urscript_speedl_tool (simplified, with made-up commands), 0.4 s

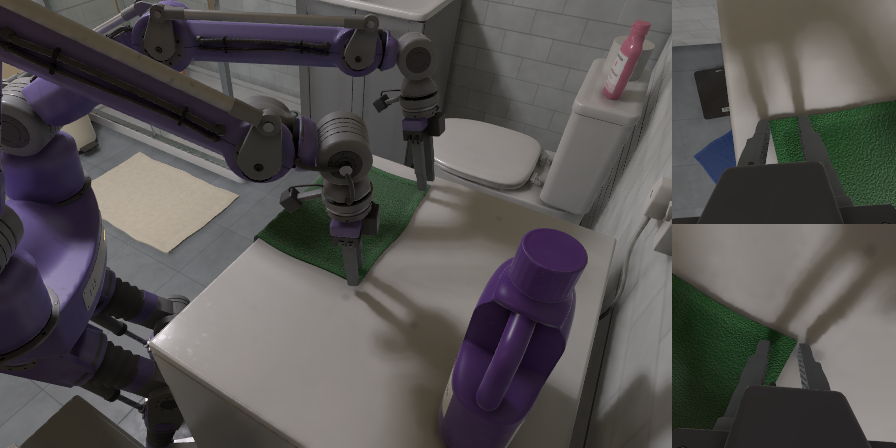R 35 554 494, 10 99 5, -20 7 -98, 29. L 183 553 730, 19 96 -19, -52 -7 -85, 29. Camera 1433, 1 68 73, 100 -1 0

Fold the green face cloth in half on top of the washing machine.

right: speedl(in_tool([-0.002, 0.005, 0.019, 0.00, 0.00, -0.02]), a=5)
right: rq_move(163)
left: speedl(in_tool([-0.005, -0.006, 0.018, 0.00, 0.00, 0.00]), a=5)
left: rq_move(163)
